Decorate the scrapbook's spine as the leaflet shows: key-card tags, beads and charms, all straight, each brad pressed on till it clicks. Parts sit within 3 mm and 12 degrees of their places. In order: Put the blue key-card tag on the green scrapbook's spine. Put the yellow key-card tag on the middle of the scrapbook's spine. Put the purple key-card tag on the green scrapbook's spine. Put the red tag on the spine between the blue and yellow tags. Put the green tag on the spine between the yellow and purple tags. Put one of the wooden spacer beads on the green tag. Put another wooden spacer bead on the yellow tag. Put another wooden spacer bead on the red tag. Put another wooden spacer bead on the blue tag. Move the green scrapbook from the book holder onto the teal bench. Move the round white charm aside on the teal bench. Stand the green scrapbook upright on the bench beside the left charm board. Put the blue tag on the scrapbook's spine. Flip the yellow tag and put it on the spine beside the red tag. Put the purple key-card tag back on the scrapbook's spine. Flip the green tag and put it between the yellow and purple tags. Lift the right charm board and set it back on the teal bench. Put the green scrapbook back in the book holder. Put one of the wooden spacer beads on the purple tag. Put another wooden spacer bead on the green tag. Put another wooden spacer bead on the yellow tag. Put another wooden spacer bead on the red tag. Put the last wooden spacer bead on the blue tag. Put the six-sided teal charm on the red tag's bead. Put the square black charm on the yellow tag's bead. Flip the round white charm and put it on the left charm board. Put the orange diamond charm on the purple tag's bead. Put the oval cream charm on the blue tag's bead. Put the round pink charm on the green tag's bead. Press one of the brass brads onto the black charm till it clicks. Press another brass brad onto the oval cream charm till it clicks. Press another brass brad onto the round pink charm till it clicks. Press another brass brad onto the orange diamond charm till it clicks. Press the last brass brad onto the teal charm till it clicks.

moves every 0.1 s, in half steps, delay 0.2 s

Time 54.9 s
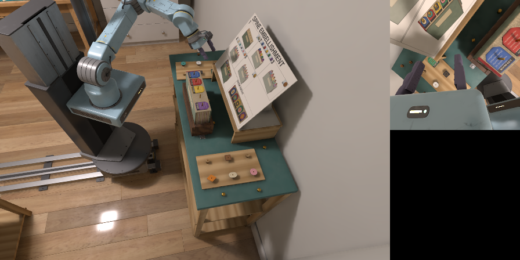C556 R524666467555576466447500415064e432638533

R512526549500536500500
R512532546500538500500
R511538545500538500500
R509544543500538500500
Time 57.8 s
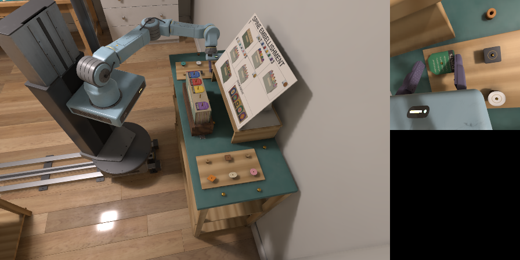C556 R533710493508577436401500488064e448673532

hold
R500500500
hold
R500500500500500500492
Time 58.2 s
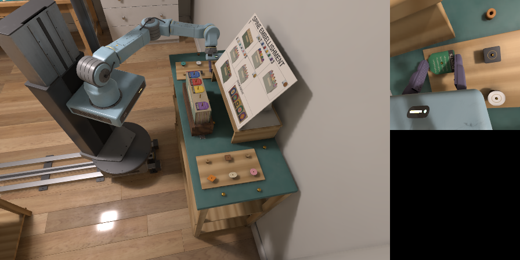C556 R533710493508577436401500488053e448672532

hold
R500498500
R500484500500500500504
R497466500
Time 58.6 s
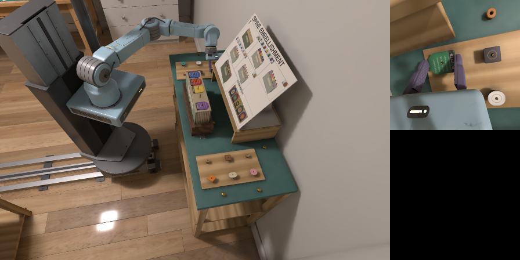C556 R533710493508577436401501488052e448672532

R489442498
R483426498
R477410498500498500500
R476406494e483450504
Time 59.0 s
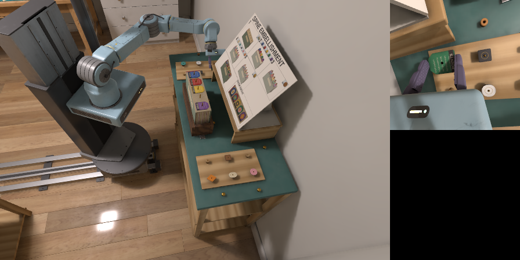C556 R532700493508577436401501488053e447668532

R472404486499498501500e482452502
R469408472499498501500e479454502
R469420450500498500500
R470436429500498500500
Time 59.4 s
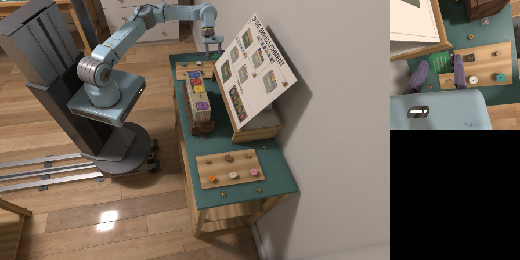C556 R526680491509576436401500486053e443657533

R472456418500498500500
R473468408500498500500
R476480402500498500500
R476488399500496500500
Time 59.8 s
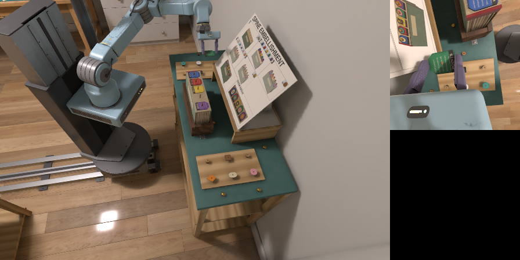C556 R520667475510577437401500485053e440649533

R479494402e522500488
R478498399e532504483
R481502402499498501500
R480502400
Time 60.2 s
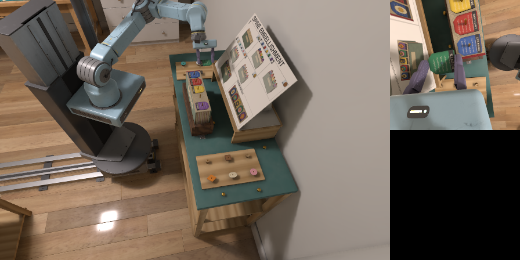C556 R515665453511577437401500483053e443647531

R480502400499498499500
R480502406
R484504423500498500500
R489506438500498500500
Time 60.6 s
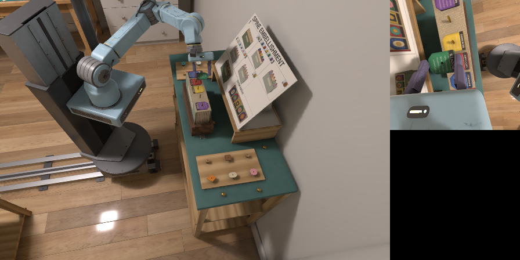C556 R510666431512577437402500482053e451645525

R492510458
R493510472
hold
R500500497
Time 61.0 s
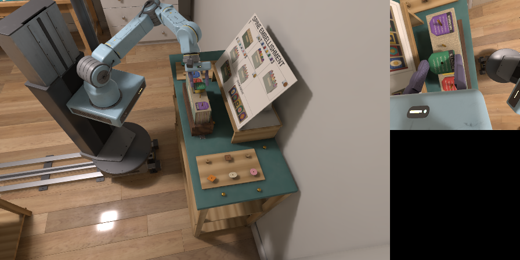C556 R508667419512577437402500481053e457643519

hold
R500500500
R500500497
R503500481
R507502463e526498475
